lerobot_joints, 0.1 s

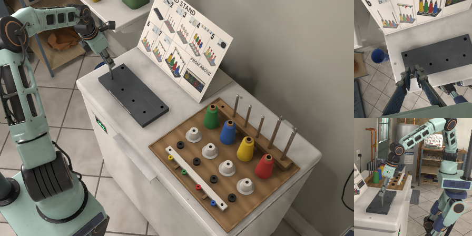R joints -70 44 -38 90 20 43 35, 491 380 127, 26 -2 -96, -8 -100 -1, 15. Torso joints 400. Base. Camera -35 -553 1209, 40 42 -82, 72 -70 -1
{"j1.pos": -70.2, "j2.pos": 44.0, "j3.pos": -37.6, "j4.pos": 89.8, "j5.pos": 20.4, "j6.pos": 43.5, "j7.pos": 34.7, "grip.pos": 11, "t1.pos": 399.5, "forward.pos": 0.0, "left.pos": 0.0, "turn_left.pos": 0.0}

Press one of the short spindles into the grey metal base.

{"j1.pos": -70.3, "j2.pos": 43.8, "j3.pos": -37.6, "j4.pos": 90.0, "j5.pos": 20.2, "j6.pos": 43.6, "j7.pos": 34.7, "grip.pos": 21, "t1.pos": 399.5, "forward.pos": -0.2, "left.pos": 0.2, "turn_left.pos": 0.0}
